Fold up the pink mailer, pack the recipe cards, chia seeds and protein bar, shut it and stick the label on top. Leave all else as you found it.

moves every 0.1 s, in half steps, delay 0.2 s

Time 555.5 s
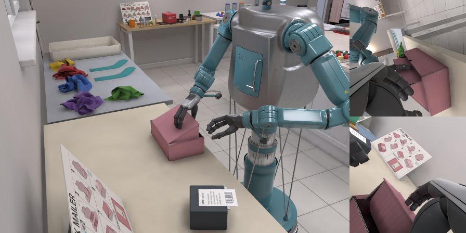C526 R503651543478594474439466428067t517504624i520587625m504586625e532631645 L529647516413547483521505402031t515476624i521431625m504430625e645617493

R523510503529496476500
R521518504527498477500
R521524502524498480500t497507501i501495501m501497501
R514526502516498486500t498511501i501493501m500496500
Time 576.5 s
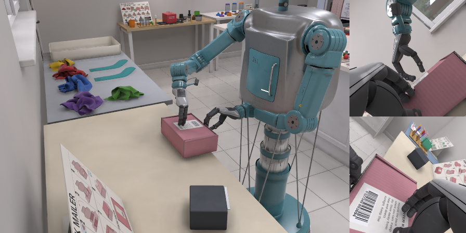C526 R499652557488599495509496400031t515524624i521570626m505569626e525614649 L531663564429565472559576527024t515473624i522433626m504435625e614639520

R506498499502498499500i500497499m500499500 L502516504499498494500m500498500
R514494498502496499500t500506499i500494499m500497499 L503528501498496490500
R518492496504494498500t499500500i500499500m500499500 L491534495i500512496
R516494497504494498500t500503500i500498500m500498500 L476536486i500514496
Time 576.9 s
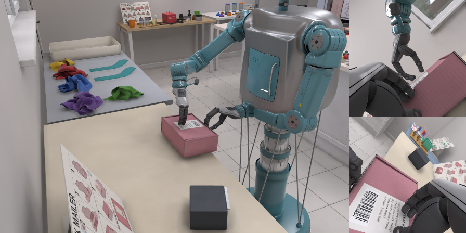C526 R500652557488599496510497401027t515525624i521567625m504568625e525614649 L531663564430566471559575528024t515473624i521432626m504435625e614639521

R514494496504494498500t500499500i500502500m500500501 L465532481499500492500i500519495
R514494496504496498500t500499500 L462528478i499524494
R509494496m500501500 L459526477i499527493m500501500
R501498497502498499500 L457528473i499528493
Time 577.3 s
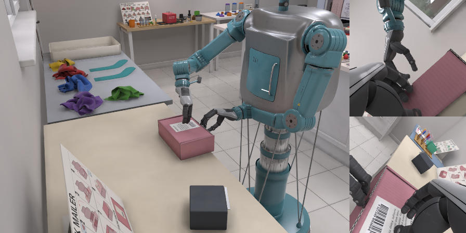C526 R504650556489599498514499401024t515527624i521566625m504567626e524613648 L527665563430565470559576527029t515472624i522423627m504433625e613638522

L457530473i499529492
L458530475i498530492
L469532479i498530491
Li498530490
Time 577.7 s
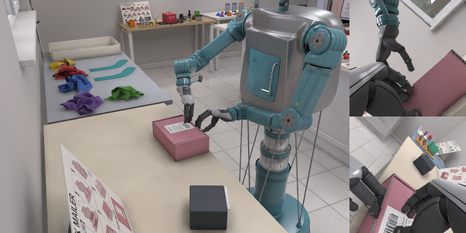C526 R506649556489599499515500401026t515526624i521567625m504568625e524613647 L520664560429564470558577527027t515473624i522427626m504434625e609637521

Li499530490
Li499530490
Li498531490
Li496531489
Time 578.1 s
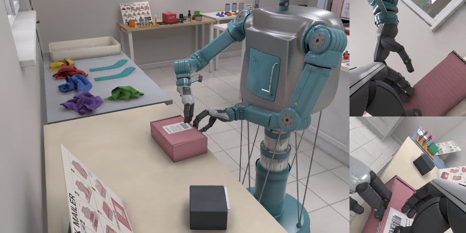C526 R506649556489599499515500401026t515526624i521567625m504568625e524613647 L518663559429564470558577527025t515473624i523430626m504434625e607637521

Li496531489
R493504499 L492538486i498531488
hold
R493504499 Li495531488
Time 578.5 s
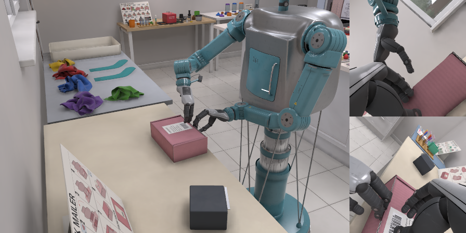C526 R505649556489599499515500401026t515526624i521567625m504568625e524613647 L518663559429564470558577527025t515473624i521431626m504434625e607637521

Lm500497501
Lm500496501
Lm500499500
L498534486
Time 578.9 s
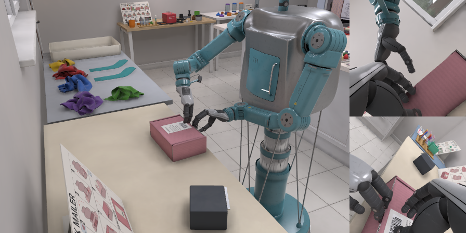C526 R505650556489599499515500401026t515526624i521567625m504568625e524613647 L518663560429564471557577528025t515473624i523431626m504435625e607637521

L502518495499498492500i498533487
L508502503500500496500e500498496
L519488504501500497500m500499501
L530476500500502496500t500504500i498518491m500493501
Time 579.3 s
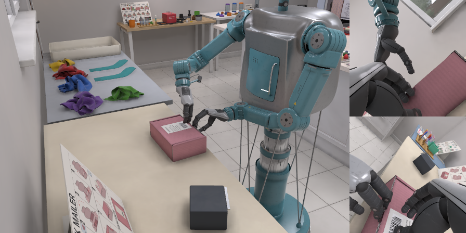C526 R505650556489599499515500401026t515526624i521567625m504568625e524613647 L518663560429564471558577528022t515472624i522434626m504436624e607637521

L536458473500506500500t500506500i500480507m500493500
L540458443496512502500t500506500i501472510m500494500
L540460419495514502500i501475508
L535462408495516502500t500501500i501486503m500499500e539472382
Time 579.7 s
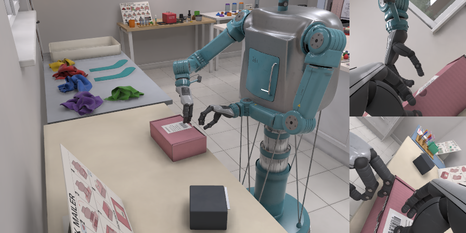C526 R505649556489599499515500401026t515526624i521567625m504568625e524613647 L524657557428564473559576526023t515477624i520448620m504429625e611637516

L527466403496514502500t500505500i501488501m500495500e534460380
L519470400497512503500t500511500i501486500m500489500e533450387
L512474398498512505500t500515500i500484500m500485500e535444397
L506474396498510505500e536436403
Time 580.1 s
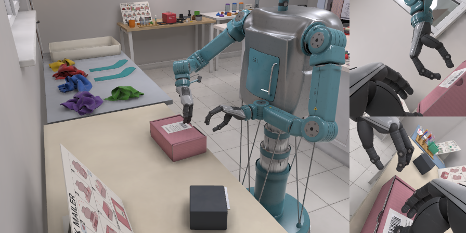C526 R505650556489599499515500401026t515526624i521567625m504568625e524613647 L531649538425563479561578517041t515481624i521426625m504425625e619632492

L504476395499510503500e535428412
L504478406499508503500e533430426
L503486442
hold
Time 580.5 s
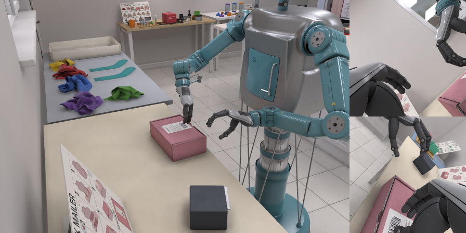C526 R505650556489599499515500401026t515526624i521567625m504568625e524613647 L532644517422561485560579511067t515494624i521412625m504412625e626619472

L499500498500500500500
hold
hold
R497512503
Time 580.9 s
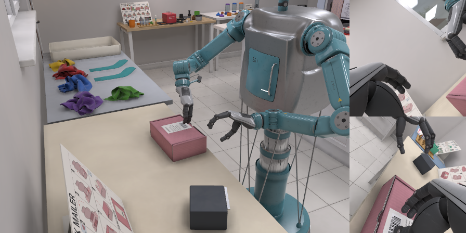C526 R505650556489599499515500401026t515526624i521567625m504568625e524613647 L532643512421560486559580510067t515494624i521412625m504412625e629613466

R494528511
R493534514
R497528508
R491518500
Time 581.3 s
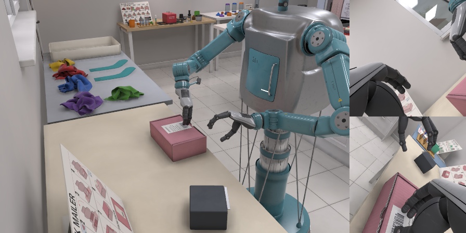C526 R504653557489599499515500401026t515526624i521567625m504568625e524613648 L532643512421560485559580510067t515494624i521412625m504412625e629613466

R479506492499500498500
R468502486500500496500
R462502484501500493500i501501501
R461502482502500490500i501502501
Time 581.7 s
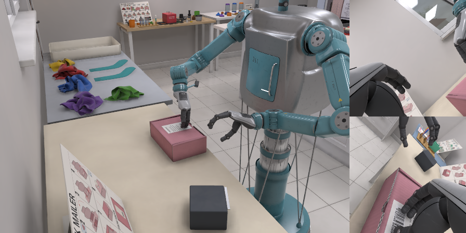C526 R501656557490600498515500401026t515526624i521566625m504568625e525614648 L533643512421560485559580510067t515494624i521412625m504412625e629613466

R460502483501502488500
R460502483501502488500i500503501
R460502483504500489500
R461502482504500489500
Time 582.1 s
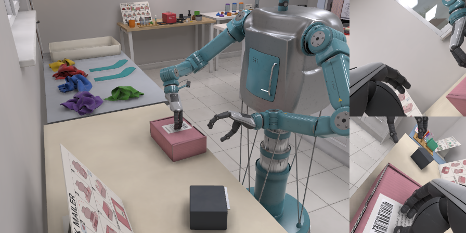C526 R494655553498600499515499401026t515526624i522566625m504567625e522612641 L533643512421560485559580510067t515494624i521412625m504412625e629613466

R461504482501500488500i499502500
R479504492501500493500
R506506504m499502501
R528508514502500504500i500499500m499503502
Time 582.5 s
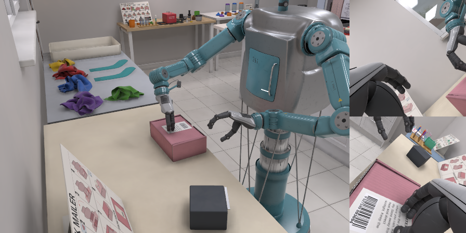C526 R487655550506600500515499401026t515526624i521568626m505566624e519608631 L533643512421560485559580510067t515494624i521412625m504412625e629613466

R539508518500500509500
R539508520500500511500i500498500m500503502
R539508520500500509500
R539508520500500509500
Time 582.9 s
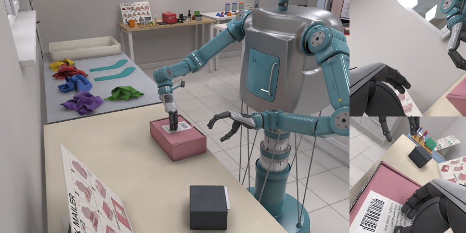C526 R491655552501600500515499401026t515526624i521568626m503567625e520610635 L533643512421560485559580510067t515494624i521412625m504412625e629613466

R540508517500500509500
R540508517502500510500
R539508520502500510500i501501499m501502500
R527490516501500508500t500494501i501508500m501508500
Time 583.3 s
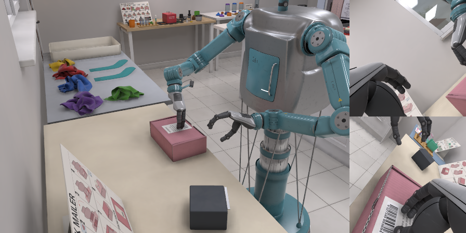C526 R499655555494600498514499401026t515526624i521567626m504568626e523613644 L533643512421560485559580510067t515494624i521412625m504412625e629613466

R510462513t500488500i501515499m501513499
R482444528497504499500t500484500i500518500m500516499
R459446560493510494500t500482500i500517500m500515499
R442456585488514492500t500485500i500513501m500512500
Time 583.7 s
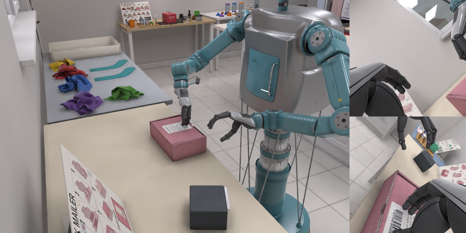C526 R502651559489599498514500401045t515518624i522577625m505578626e525613649 L532643512421560485559580510067t515494624i521412625m504412625e629613466

R437462594488516492500t500490500
R437466594488516492500
R437468594488516492500
R436468596488516492500
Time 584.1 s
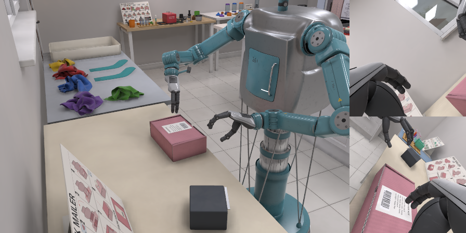C526 R491642576494599492504492400077t515501625i522593626m505592625e525607662 L532643512421560485559580510067t515494624i521412625m504412625e629613466

R437468596488516492500
R452476569491512495500
R477488532
hold
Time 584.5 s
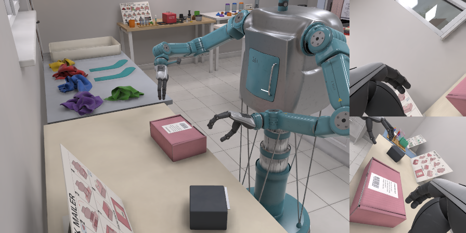C526 R478635595498599483492483402078t515500624i522593626m505593625e528601675 L532643512421560485559580510067t515494624i521412625m504412625e629613466

hold
hold
hold
hold
R502500499
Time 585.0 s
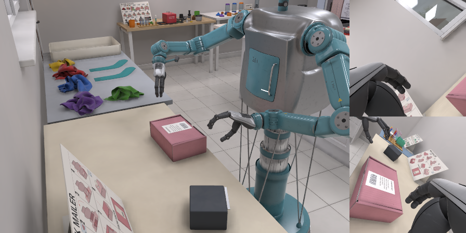C526 R477634597498598483490483402078t515500624i522593626m505593625e529600677 L532643512421560485559580510067t515494624i521412625m504412625e629613466

R504500500
R504500500
hold
hold
hold
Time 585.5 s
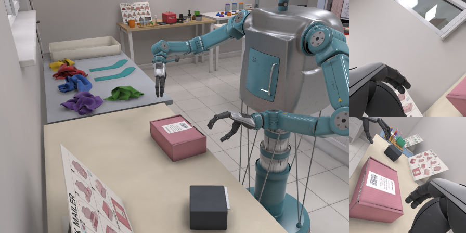C526 R477634597498598483490483402078t515500624i522593626m505593625e529600677 L532643512421560485559580510067t515494624i521412625m504412625e629613466

hold
hold
hold
hold
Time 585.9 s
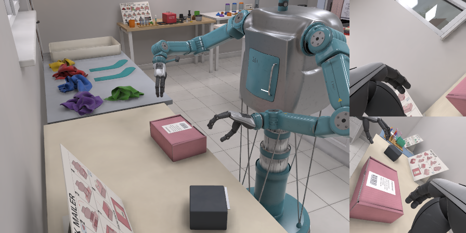C526 R477634597498598483490483402078t515500624i522593626m505593625e529600677 L532643512421560485559580510067t515494624i521412625m504412625e629613466

hold
hold
hold
hold
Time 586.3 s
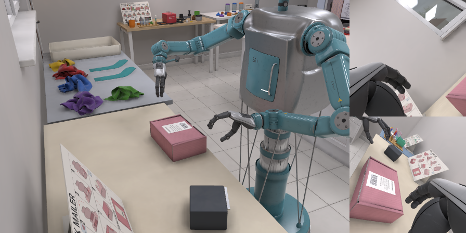C526 R477634597498598483490483402078t515500624i522593626m505593625e529600677 L532643512421560485559580510067t515494624i521412625m504412625e629613466

done
